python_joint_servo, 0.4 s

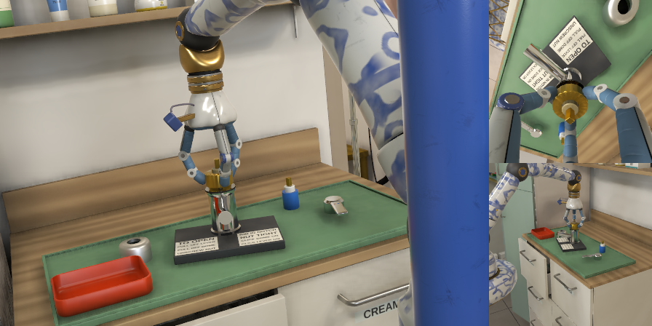R joints 3 33 6 74 -3 73 9, 594 8 1008, 0 0 -100, 99 -12 0, 41, tips 0 -29 145, 24 13 145, -25 14 145. Torso joints 495. Base. Camera -302 412 1278, 86 -44 -25, -48 -87 -12
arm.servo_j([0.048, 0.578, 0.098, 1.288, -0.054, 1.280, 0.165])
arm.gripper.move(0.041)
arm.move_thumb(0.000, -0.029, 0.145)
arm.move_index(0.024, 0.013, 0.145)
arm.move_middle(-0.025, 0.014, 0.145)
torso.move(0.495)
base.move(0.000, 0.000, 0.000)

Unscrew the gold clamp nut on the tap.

arm.servo_j([0.164, 0.589, 0.279, 1.295, -0.158, 1.278, -0.682])
arm.gripper.move(0.026)
arm.move_thumb(0.000, -0.003, 0.133)
arm.move_index(-0.006, -0.004, 0.127)
arm.move_middle(0.005, -0.005, 0.126)
